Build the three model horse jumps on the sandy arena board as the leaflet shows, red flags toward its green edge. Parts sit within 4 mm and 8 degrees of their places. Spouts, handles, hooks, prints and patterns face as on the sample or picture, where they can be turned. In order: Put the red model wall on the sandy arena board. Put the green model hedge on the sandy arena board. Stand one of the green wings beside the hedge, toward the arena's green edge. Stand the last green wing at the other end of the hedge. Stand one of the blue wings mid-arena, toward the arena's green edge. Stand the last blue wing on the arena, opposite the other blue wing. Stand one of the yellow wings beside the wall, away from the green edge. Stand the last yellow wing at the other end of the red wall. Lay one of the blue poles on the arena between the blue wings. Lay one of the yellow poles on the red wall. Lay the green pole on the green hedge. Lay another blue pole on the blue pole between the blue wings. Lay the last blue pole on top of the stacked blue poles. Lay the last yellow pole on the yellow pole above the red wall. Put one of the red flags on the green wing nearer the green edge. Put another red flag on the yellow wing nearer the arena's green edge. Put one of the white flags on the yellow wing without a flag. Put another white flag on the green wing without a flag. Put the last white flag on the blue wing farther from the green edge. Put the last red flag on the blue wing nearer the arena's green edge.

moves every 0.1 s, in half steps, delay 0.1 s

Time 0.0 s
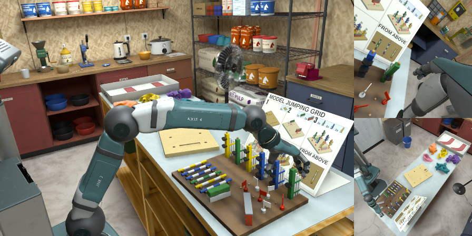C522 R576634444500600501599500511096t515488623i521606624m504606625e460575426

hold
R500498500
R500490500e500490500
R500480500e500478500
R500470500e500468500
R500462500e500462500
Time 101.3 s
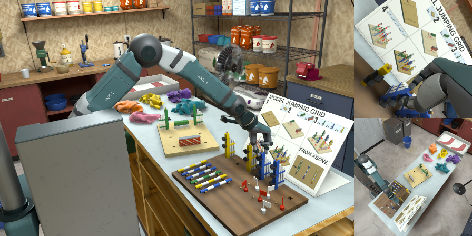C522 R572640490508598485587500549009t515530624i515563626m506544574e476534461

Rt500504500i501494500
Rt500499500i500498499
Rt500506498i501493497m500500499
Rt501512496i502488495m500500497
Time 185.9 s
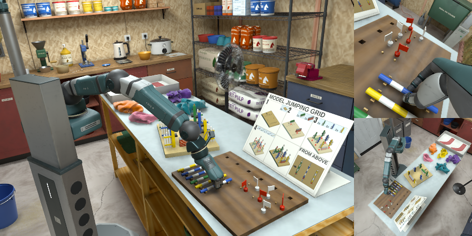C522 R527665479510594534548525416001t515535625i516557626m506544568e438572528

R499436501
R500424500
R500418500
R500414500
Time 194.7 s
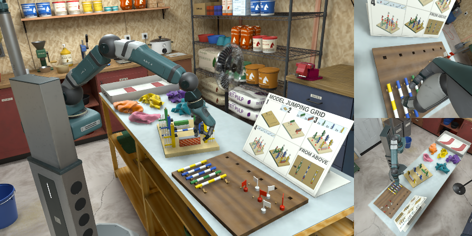C522 R517633516473594522581535452011t515528625i515565626m507543574e430540547

R513530384508566473500
R511556397508558476500
R507582428504538483500
R504598461502518490500
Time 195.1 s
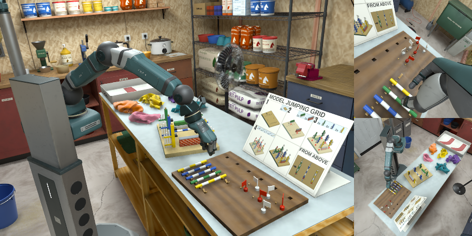C522 R521637495500594533557527423011t515528625i515565626m507543574e430547537

R502590485499506496500
R500568492499502499500
R497536494
R499512499
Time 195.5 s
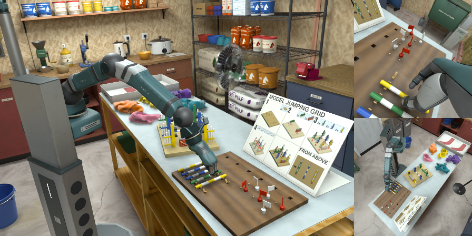C522 R522656487511593534548525416011t515528625i515565626m507543574e434557533

R500500500
hold
R500502500
R500516500500502500500
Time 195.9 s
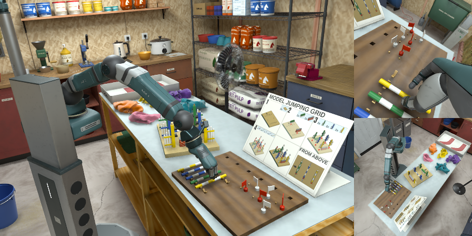C522 R522658487511593534548525416011t515528625i515565626m507543574e434558532

R500530500
R500538500
R500534500
R499520501
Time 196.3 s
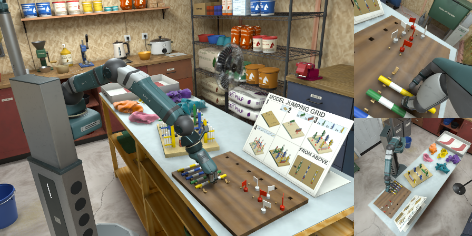C522 R522664487511593534547525416011t515528625i515565626m507543574e436561531

hold
R499502501500500500500
Rt500505500i500495500
hold
Rt500505500i500494500
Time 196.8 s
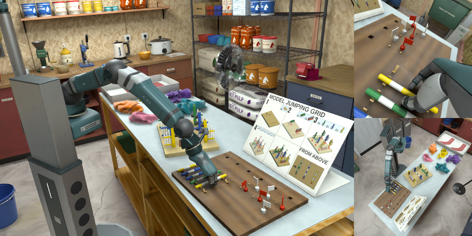C522 R522665486511593534548525416010t515529625i516565626m507543574e436563531

Rt500505500i501494500
Rt500505500i501494500
Rt500501500i501494500
Rt500503498i500496498m500500499
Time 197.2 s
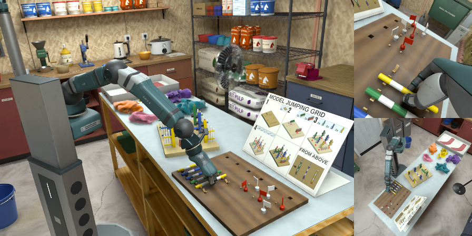C522 R522665487511593534548525416002t515534625i516559626m507543574e436563531

Rt500505498i500495497m500500497
hold
Rm500500497
Ri501496499m500500497
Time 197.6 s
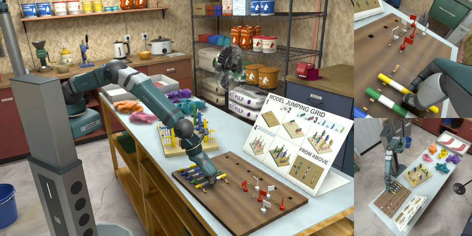C522 R522666487511593534548525416001t515535624i516557625m507544572e436563531

Rm500500497
hold
R501496501
R500480503
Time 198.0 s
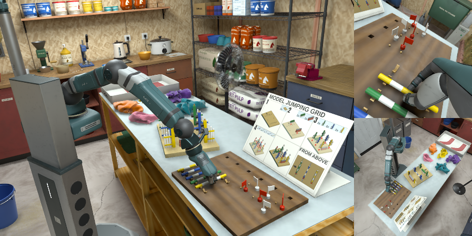C522 R522665487511593534548525416001t515535624i516558625m507544569e436563531

R497466511503502500500
R490466539506508500500
R484478569511512500500
R479482595515516502500
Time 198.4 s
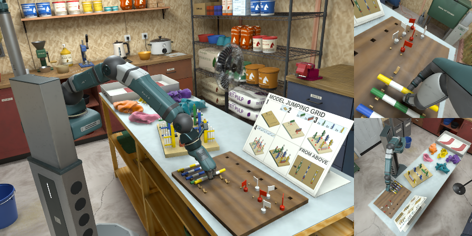C522 R521660490512593536546527415001t515535624i516558625m507544568e435557533

R476482609517518504500
R474480616518518505500
R474480619518518505500
R475480621517518506500
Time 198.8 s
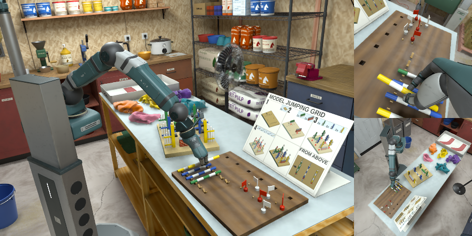C522 R516656512516588545534537414001t515535624i516558625m507544568e432545543

R474482622517518506500
R474482622515516508500
R475480621514516509500
R477480617514514509500
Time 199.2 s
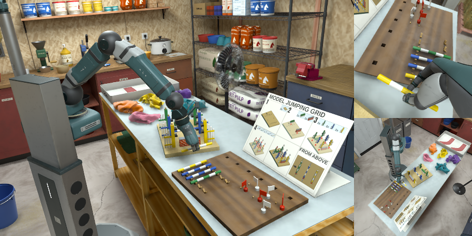C522 R511652537519583552522549415001t515535624i516558625m507544568e429536554

R479484607511512509500
R484486586507508507500
R488490563505506506500
R493494537t502504499m500500499
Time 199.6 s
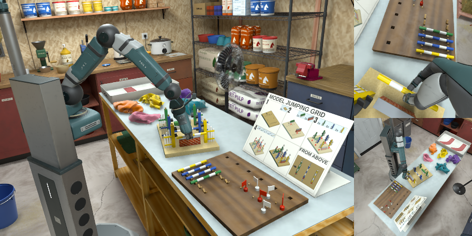C522 R506648559519580557511556418001t515535624i516558625m507544568e426530564

hold
hold
hold
R498502515501496501500
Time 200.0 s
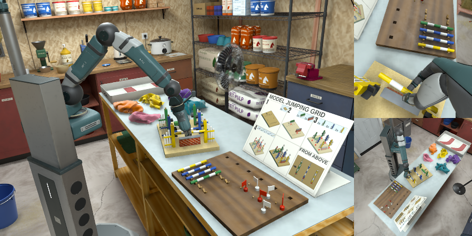C522 R505648563519579558509557418001t516535624i516557625m507544568e425530566

R497504530500492503500
R496506534500492500500
R496508528500494500500
R496512517
